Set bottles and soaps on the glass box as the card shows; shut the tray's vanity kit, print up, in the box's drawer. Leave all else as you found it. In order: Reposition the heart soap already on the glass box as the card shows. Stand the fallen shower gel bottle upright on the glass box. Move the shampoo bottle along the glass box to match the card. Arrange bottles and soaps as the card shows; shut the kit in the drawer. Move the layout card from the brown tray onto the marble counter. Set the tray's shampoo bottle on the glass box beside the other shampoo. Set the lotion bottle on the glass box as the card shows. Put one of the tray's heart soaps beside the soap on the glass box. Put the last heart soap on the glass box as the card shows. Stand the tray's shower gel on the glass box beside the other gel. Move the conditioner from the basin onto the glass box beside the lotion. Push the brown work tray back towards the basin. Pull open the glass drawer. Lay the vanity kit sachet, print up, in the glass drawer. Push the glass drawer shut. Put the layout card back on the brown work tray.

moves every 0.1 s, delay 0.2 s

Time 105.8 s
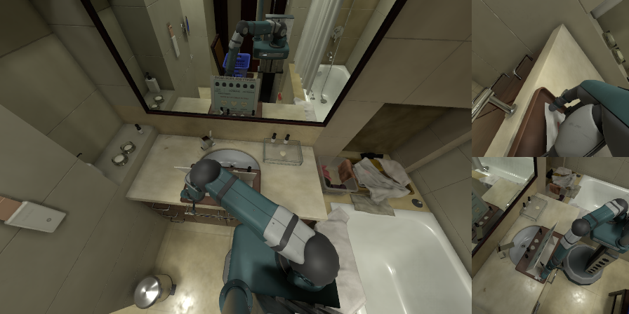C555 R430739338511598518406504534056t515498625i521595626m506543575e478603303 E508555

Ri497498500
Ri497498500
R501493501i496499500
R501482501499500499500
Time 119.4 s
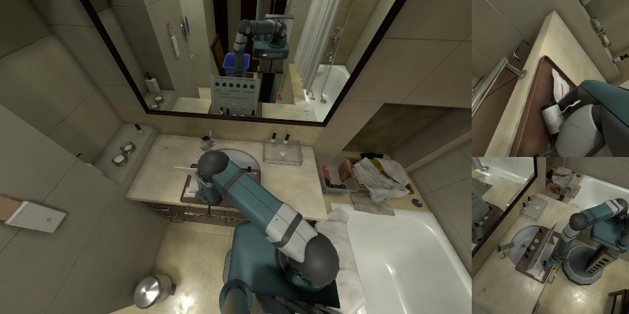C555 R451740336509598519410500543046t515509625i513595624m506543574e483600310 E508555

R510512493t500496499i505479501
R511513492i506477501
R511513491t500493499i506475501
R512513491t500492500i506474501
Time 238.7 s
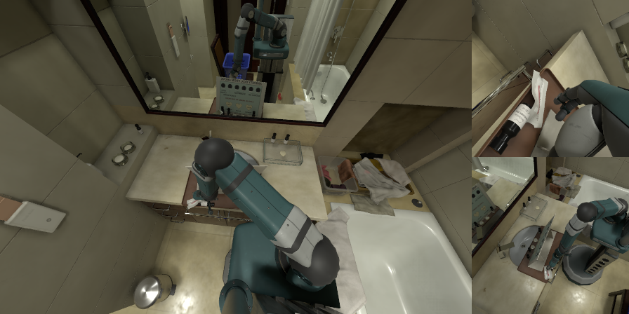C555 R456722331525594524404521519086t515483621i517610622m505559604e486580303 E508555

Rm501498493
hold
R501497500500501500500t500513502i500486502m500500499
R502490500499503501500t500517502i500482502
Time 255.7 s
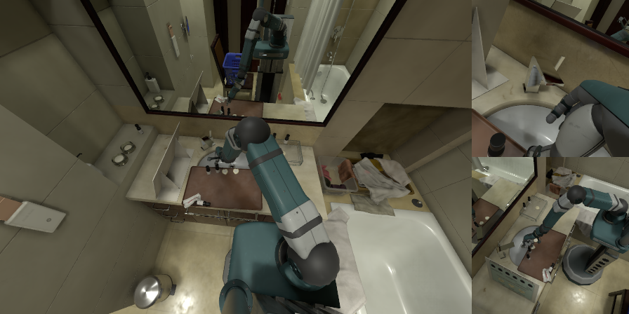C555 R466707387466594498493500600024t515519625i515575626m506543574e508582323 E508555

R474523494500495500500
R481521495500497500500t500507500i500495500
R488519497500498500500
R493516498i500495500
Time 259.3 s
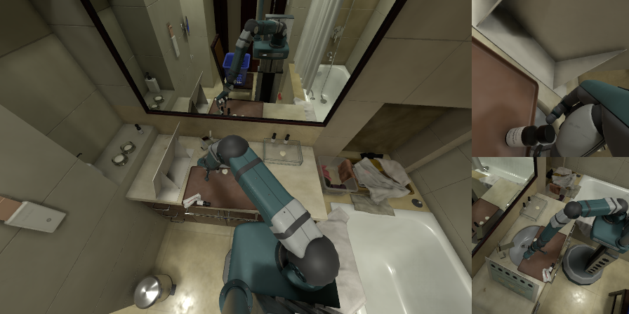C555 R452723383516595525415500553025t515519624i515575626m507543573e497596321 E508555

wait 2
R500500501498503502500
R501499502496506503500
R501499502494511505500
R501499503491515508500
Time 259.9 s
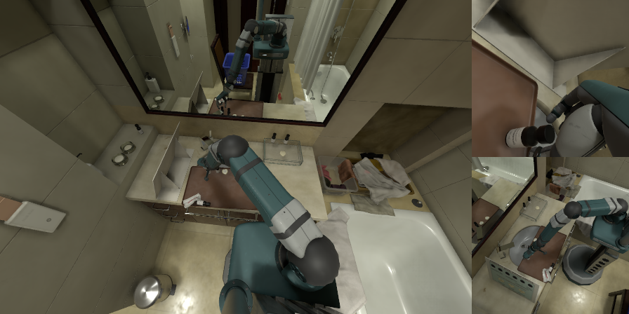C555 R452723384515596522418500557025t515519624i515575626m507543574e497597321 E508555

R502499503490518509500
R502498503490520510500
R502498503490521512500
R502499503491521512500
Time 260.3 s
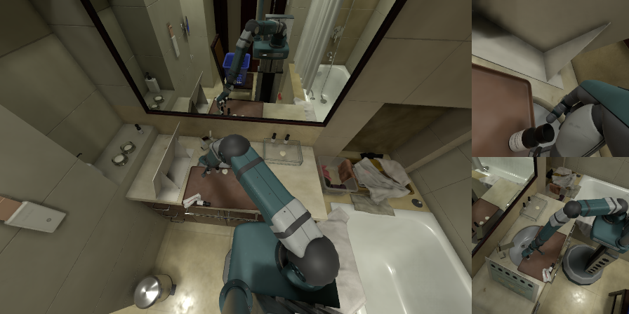C555 R452723384506600505435500576025t515519624i515575626m507543574e499597322 E508555

R503499502493521513500
R503499502494520513500
R503499502495519513500
R503500501495517512500t500506500i500494500
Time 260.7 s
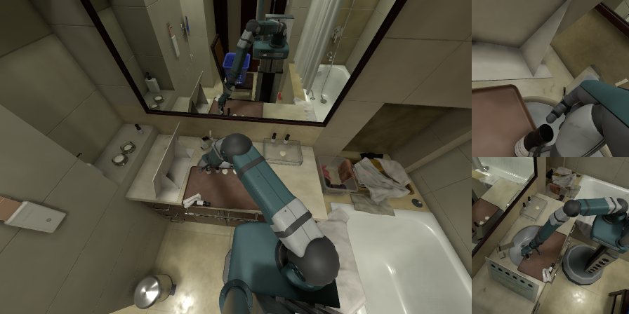C555 R452722385487599495461499592025t515519624i515575626m507543574e500596323 E508555

R502501500497513510500
R501500501498508507500i500494500
R501500500499504503500t500505500i500494500
Rt500504500i500494500
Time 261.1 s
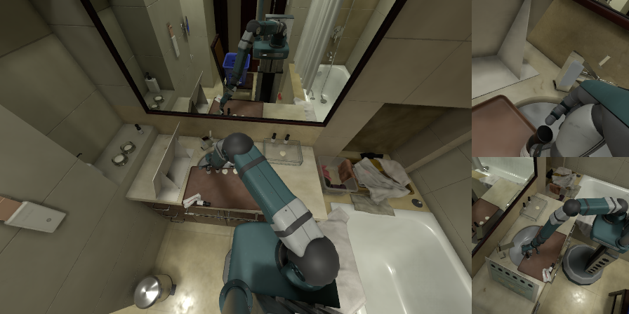C555 R452722385471595494480500598017t515524624i515569626m507543574e501597324 E508555

Rt500504500i500494500
Rt500505500i500494500
Rt500505500i501493500
Rt500502499i500497499
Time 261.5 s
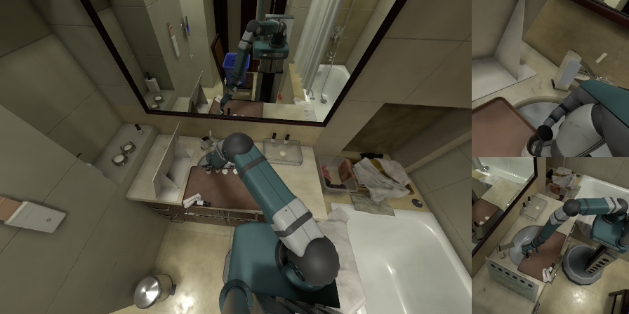C555 R452722385471595494481500598011t515528625i515564626m507543574e501597324 E508555

Rt500501499m500500499
R500500500501497498500m500500498
R499500500502493495500
R498500500503488491500
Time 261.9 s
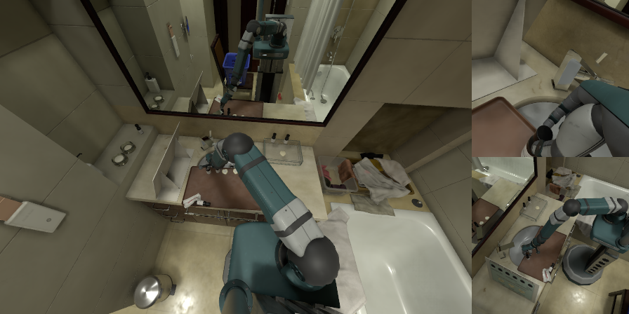C555 R452722385472596494479500598011t515527624i515563626m507543573e501597324 E508555

R497500500504483488500
R497500500506480486500
R497501499507479486500
R497501498508478486500
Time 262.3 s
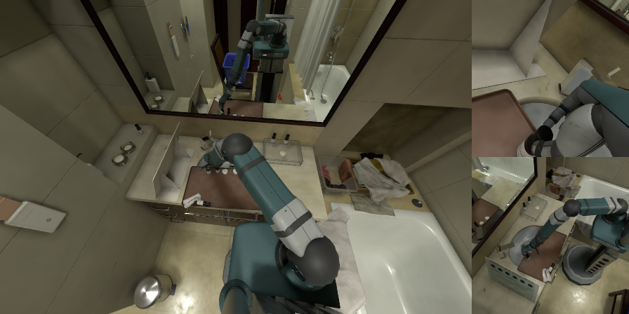C555 R452722385492600497454499589011t515527624i515563626m507543572e500597323 E508555

R497501498509478487500
R498501497510478488500
R498501497511478488500
R498501497513478489500
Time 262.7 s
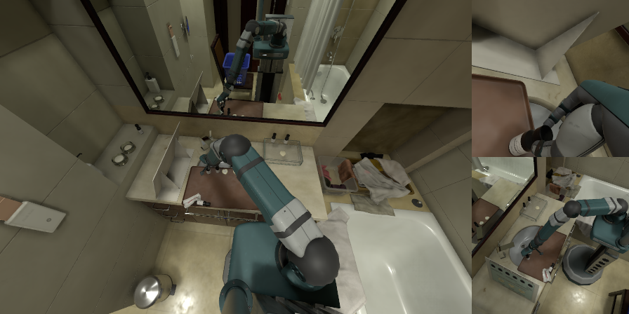C555 R452723385508599509431499572011t515527624i515563625m507543572e498597322 E508555

R499502497514479490500
R499502496515480491500
R500503496516480491500
R500503496517482492500
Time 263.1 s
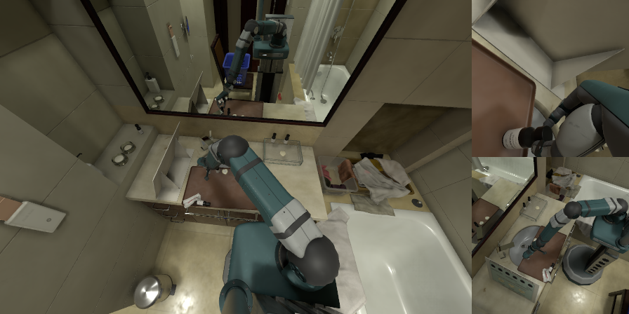C555 R451723385516593532412499547011t515527624i515563625m507543572e497597321 E508555

R500503496516485494500
R500501497512489496500
R500499498508493497500
R500491497504496499500
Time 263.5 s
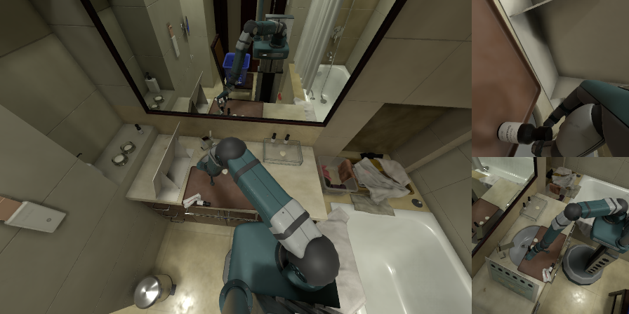C555 R451723384515581557403500525011t515527624i515563626m507543572e495598320 E508555

R501481494
R504468491
R509459488
R516453486500501500500
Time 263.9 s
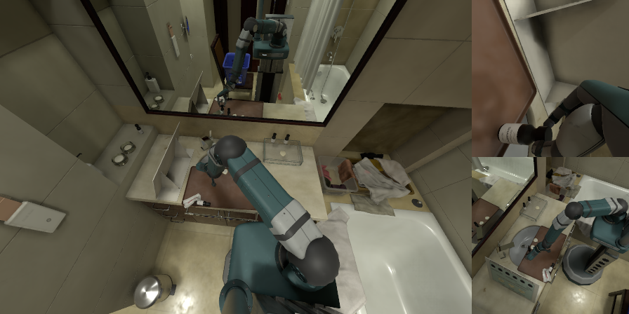C555 R452716381514580559403500523011t515527624i515563626m507543572e496591318 E508555

R523453487500502500500
R534461496500505500500
R544470506500507500500
R550481514500509500500
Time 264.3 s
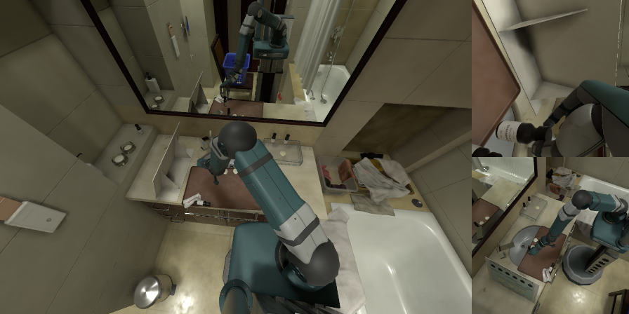C555 R461697377515579559403499526011t515527624i515563626m507543572e503572313 E508555

R552488519500511500500
R553494523499511500500
R553497524499511499500
R554499525500511499500
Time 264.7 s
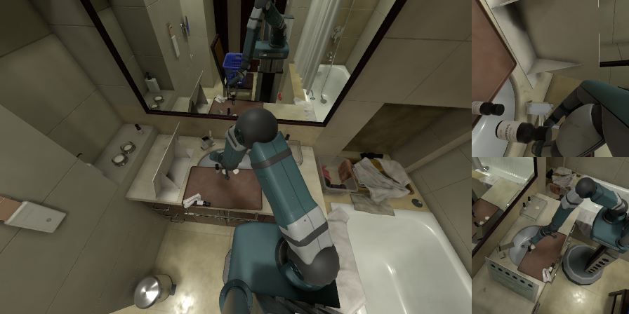C555 R482691383524580556408500540011t515527624i515563626m507543572e514566315 E508555

R553500525500511500500
R552502525500511500500
R553503525500511500500
R553504526500511500500
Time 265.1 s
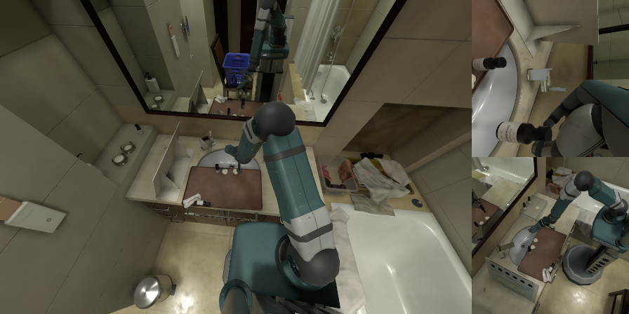C555 R507692395534580550417500556011t515527624i515563626m507543572e524566320 E508555

R552504526501511500500
R552505526501510500500
R552504526500510500500
R552505526500510500500
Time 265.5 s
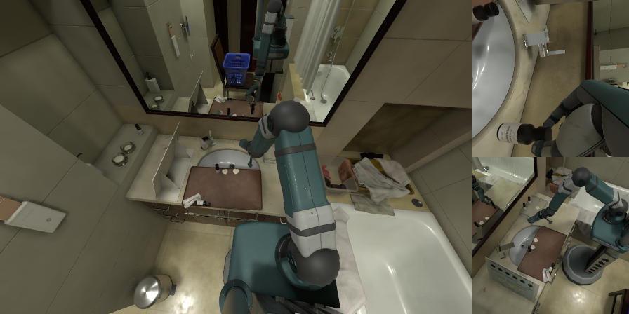C555 R525693404540579545425500567011t515527624i515563626m507543572e534570325 E508555

R551504525500509500500
R551505525500509499500
R551504526500509500500
R551505525500509500500
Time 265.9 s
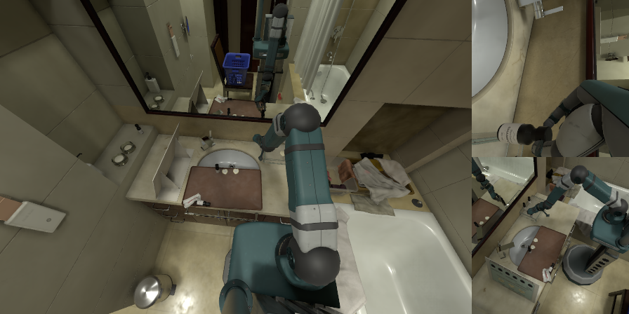C555 R549696416547580538437500578011t515527624i515563626m507543572e544575329 E508555

R551505525501508500500
R550506526501508499500
R547508527501507500500
R536512526500505500500
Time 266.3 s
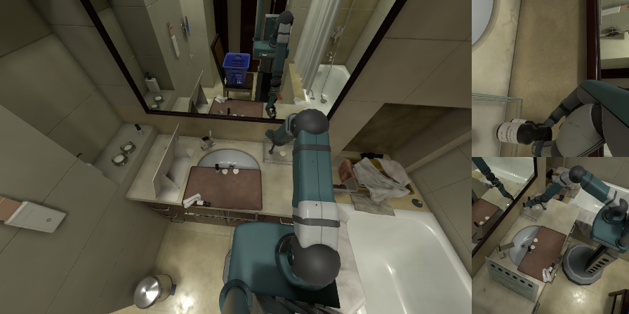C555 R568698426551580533446500584011t515527624i515563626m507543572e554584333 E508555

R524516525500503500500
R513516521
R506514516
R502508509
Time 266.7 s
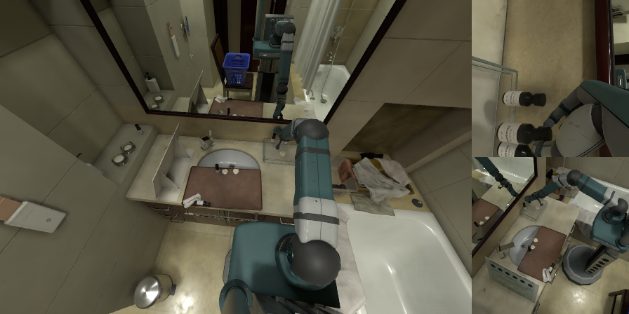C555 R580705437553580530451500587011t515527624i515563626m507543572e559597336 E508555

R500503503
hold
hold
hold
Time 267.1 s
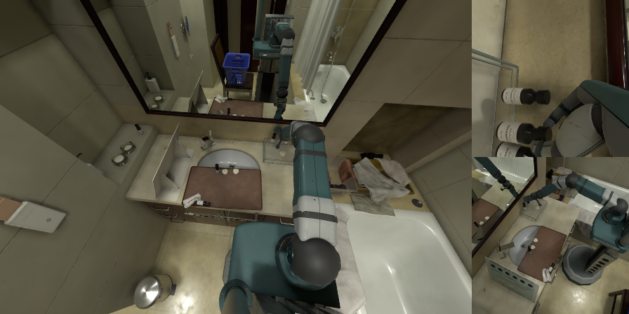C555 R580706438553580530450500587011t515527624i515563626m507543572e559601337 E508555

hold
R499501504499501502500
R498502509498502504500
R499504511498503505500
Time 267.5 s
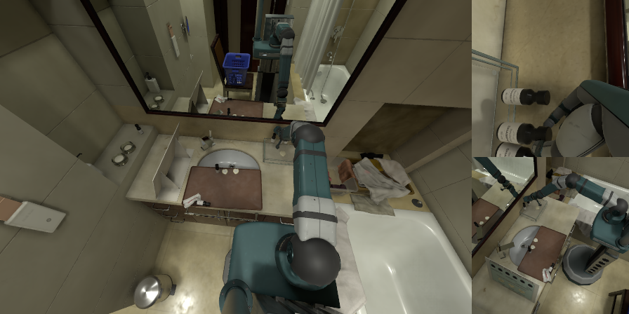C555 R580707440552581529451500587011t515527624i515563626m507543572e559601337 E508555

R500505509498504505500
R501505505
R501506502499501501500i500499500
Rt500501500
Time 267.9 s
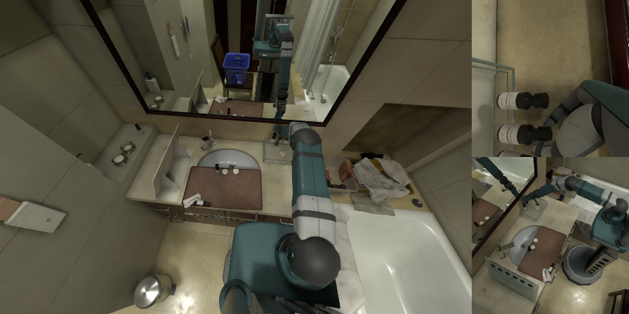C555 R580709442548584524455500589011t515527624i515563626m507543572e559607338 E508555

Rt500499500i500501500
Rt500496500i500503500
R500501500t500494500i500505500
Rt501493500i500509500m500500501
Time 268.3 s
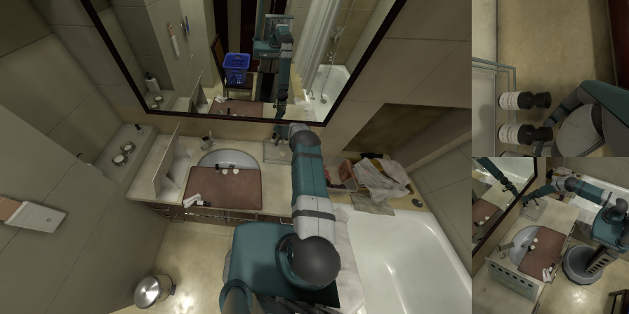C555 R580709443548584524455500589013t515526624i515564626m507543572e559608338 E508555

Rt501497500
Rm500500502
Rt500501500
hold
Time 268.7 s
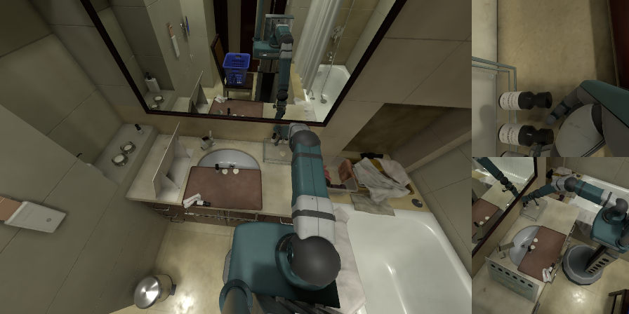C555 R580710443548584524455500589022t515521624i515572626m507543574e559608338 E508555

hold
hold
R495494497
R488488493500499501500
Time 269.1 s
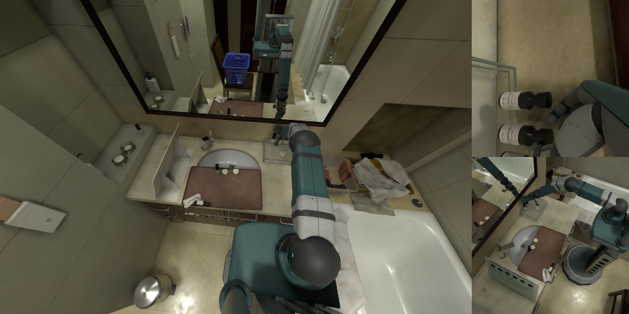C555 R580710443548584524455500589022t515521624i515573626m507543574e559608338 E508555

R479481488500499502500
R471477482500499503500
R465476477500499504500
R461477473500499505500
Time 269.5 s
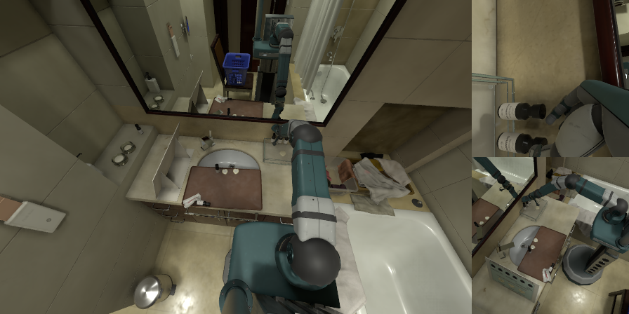C555 R572703438546585525454499589022t515521624i515573626m507543574e556596336 E508555

R457480473500500506500
R456485473499500507500t500498500i500502500
R454491474498499507500
R452496475498498506500
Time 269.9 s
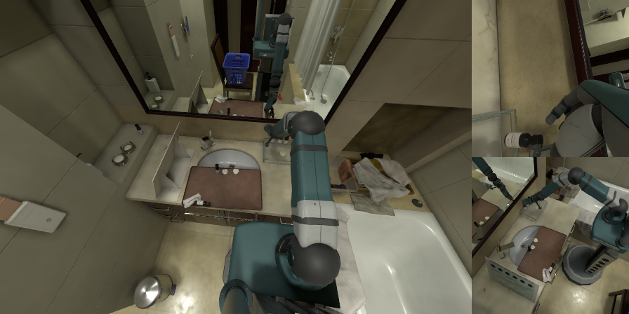C555 R554694427538589526453494588022t515521624i515573626m507543574e549581332 E508555

R451500476497497506500
R451502476497497505500
R451503477497497505500
R450505477496496505500
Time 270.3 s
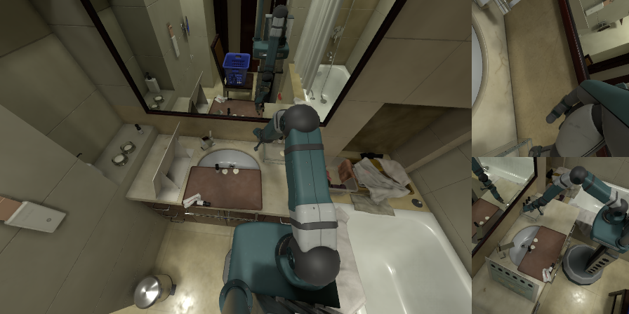C555 R534694416530592524451493587024t515519624i515575626m507543574e540574328 E508555

R449506477496496505500
R449507478496496505500
R450508478496496504500
R450509478495496504500
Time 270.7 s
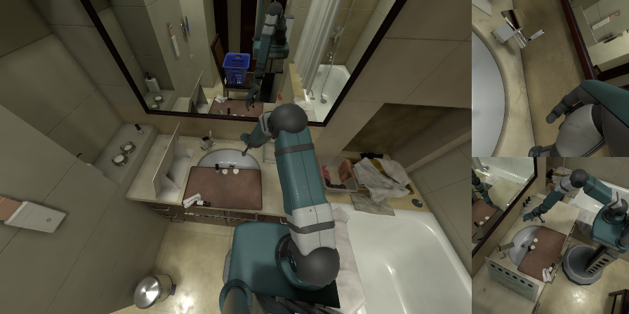C555 R510697405521596520446494584024t515519624i515575626m507543574e530573326 E508555

R450508478495496504500
R449508478496496504500
R449509478496495503500
R450510479495495503500
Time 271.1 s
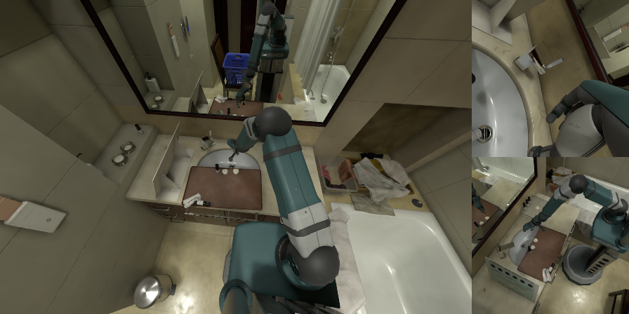C555 R489700396515598515441497581024t515519624i515575626m507543574e520574324 E508555

R453510480495496503500
R457509482496497503500
R467506485497497502500
R477504489498498501500
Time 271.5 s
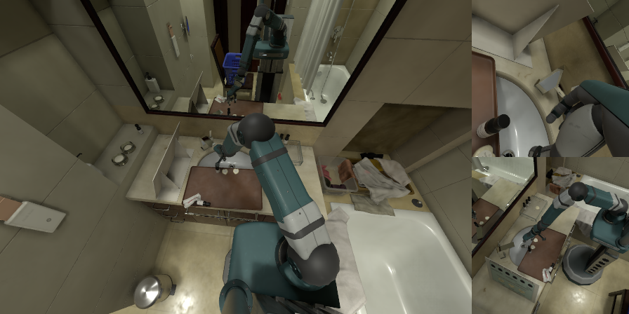C555 R473704389511599510437499578024t515519624i515575626m507543574e510578321 E508555

R488502495
R495501498
hold
hold
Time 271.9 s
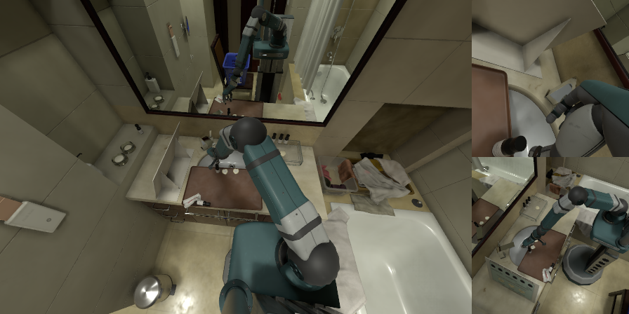C555 R466705386510599508435500576024t515519624i515575626m507543574e507579320 E508555

R500506500
R501513501
R502522502
R502527502
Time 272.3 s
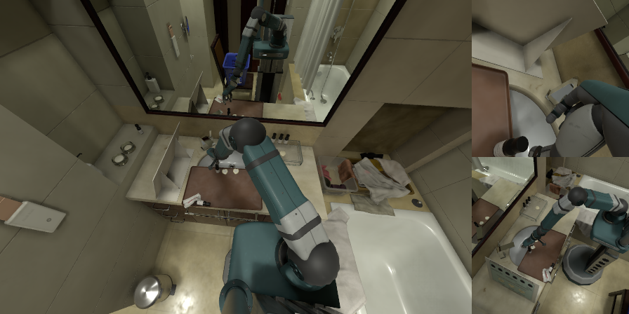C555 R466709386510599508436500576024t515519624i515575626m507543574e507581321 E508555

R502526501
R501521501t500505500i500494500
R501516501
R501514500t500505500i500494500
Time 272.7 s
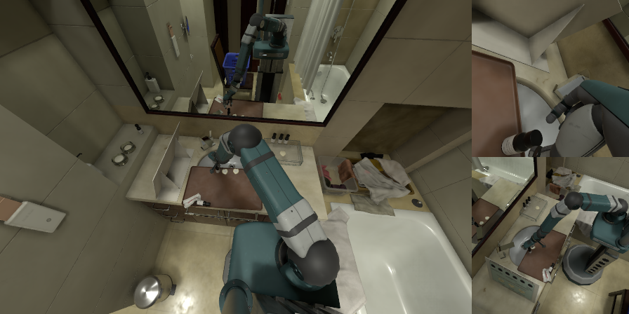C555 R467718387510599508436500577023t515520624i515574626m507543574e505589324 E508555

R501508500t500504500i500494500
Rt500504500i500494500
Rt500504500i500494500
Rt499504500i500493500
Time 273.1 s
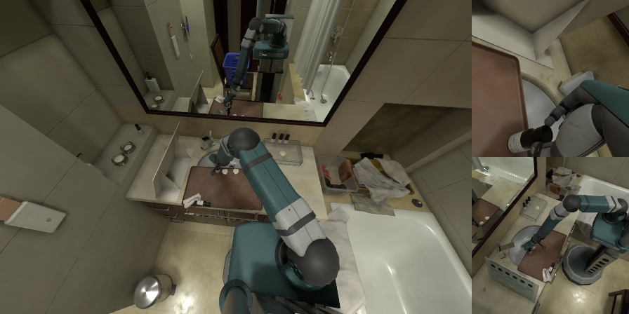C555 R467722387510599508436500577013t516526624i515566626m507543574e505593325 E508555

Rt500504500i501493500
Rt500501500i500497499
R500500500m500500499
R500501500502497499500m500500498
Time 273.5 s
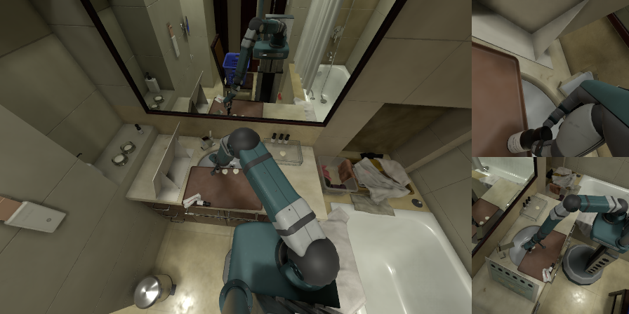C555 R467722387510599508436500577010t515527625i515562627m507543574e505593325 E508555

R499501499504493497500t500502499
R499501498506488494500
R499501498509484491500
R499502497512481490500
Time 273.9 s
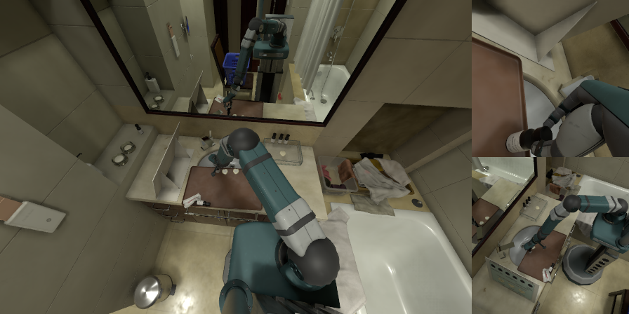C555 R467722387515597517427500568011t515527624i515562626m507543572e504593325 E508555

R499502497514480490500
R499502496516481490500
R500503496517482491500
R500503496518483492500
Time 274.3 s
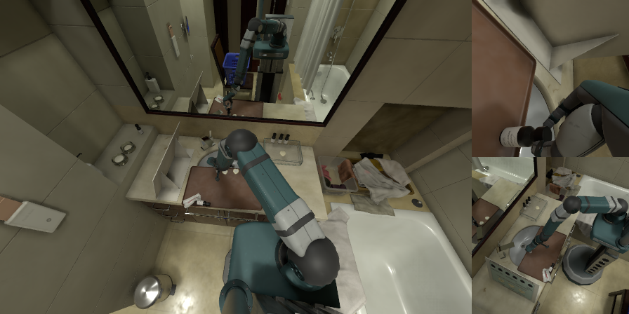C555 R467723386520590539412500547011t515527624i515562626m507543572e503594324 E508555

R500503496518485493500
R501503497515489495500
R501502498511493497500
R500496496506496498500
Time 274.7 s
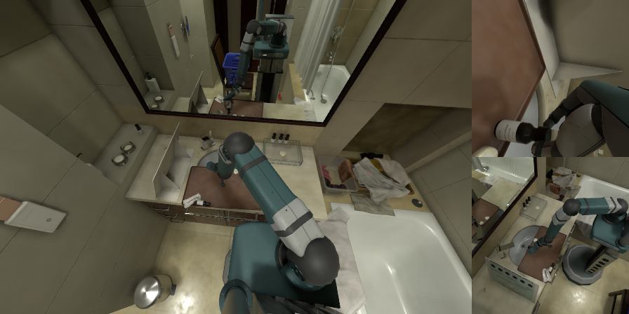C555 R467723386518575564404500527011t515527624i515562626m507543572e501597324 E508555

R501487495
R511478498501501500500
R524474501501504500500
R537476508500507500500
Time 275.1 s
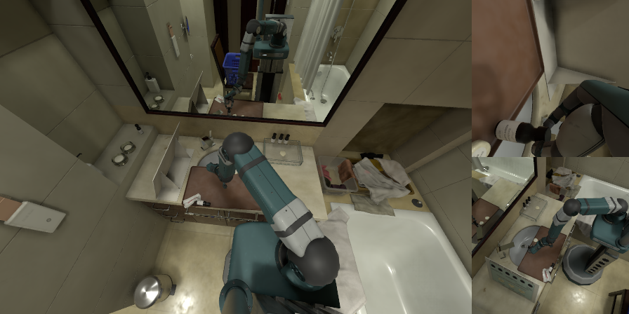C555 R469718385517571569403500524011t515527624i515562626m507543572e502593323 E508555

R546481514500509500500
R551484517500510500500
R553484517500511500500
R553484517500511500500
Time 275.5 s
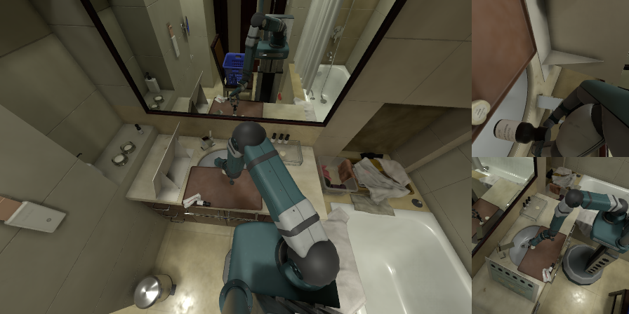C555 R486709389525571566407500536011t515527624i515562626m507543572e511584325 E508555

R552485517500511500500
R553486517500511500500
R553487518500511499500
R554490518500511499500
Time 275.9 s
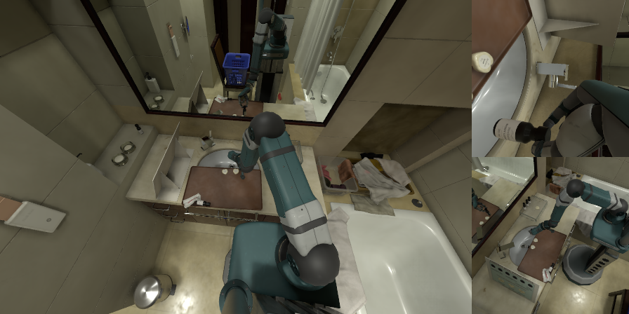C555 R508703396535571561413499550011t515527624i515562626m507543572e524579327 E508555

R555491518500511500500
R555493517500511500500
R554494517500510500500
R555496517500510499500
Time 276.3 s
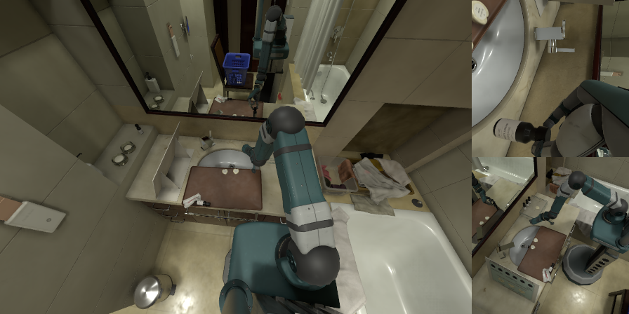C555 R530699403544571555422500563011t515527624i515562626m507543572e536576329 E508555

R554498517500510500500
R555500517500510500500
R555500517500510500500
R554501516500509500500
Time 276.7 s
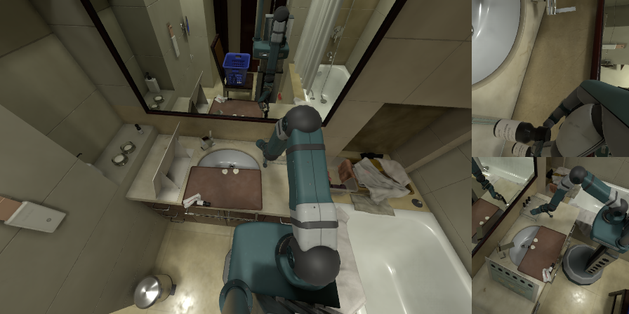C555 R553698410552571547433500574011t515527624i515562626m507543572e547577330 E508555

R554502516500509500500
R554504516501509500500
R555504517501509500500
R554505517500508499500
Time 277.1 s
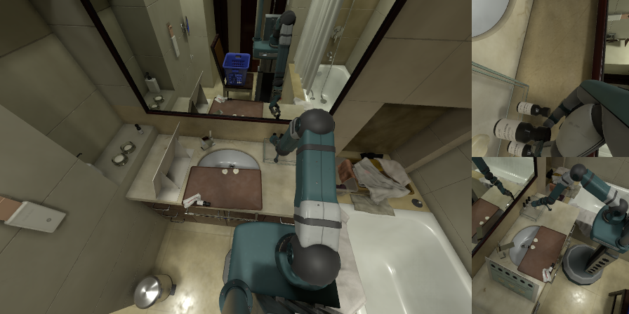C555 R576699417558571540443500582011t515527624i515562626m507543572e558582331 E508555

R554504517500508499500
R553504516500508500500
R551505517500507500500
R543507520500505500500
